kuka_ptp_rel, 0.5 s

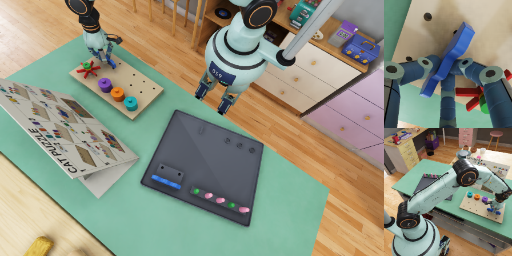R joints 47 49 79 7 46 -53, 383 -447 63, 0 -2 -100, 100 1 0, 7, tips 0 -18 146, 6 4 145, -8 4 144. Torso joints 274. Base. Camera 697 154 688, -41 -13 -90, -57 81 14

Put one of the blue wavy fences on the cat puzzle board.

PTP_REL {A1 -1.11, A2 1.92, A3 -2.48, A4 -3.24, A5 1.89, A6 2.86}
GRIP(0.0)
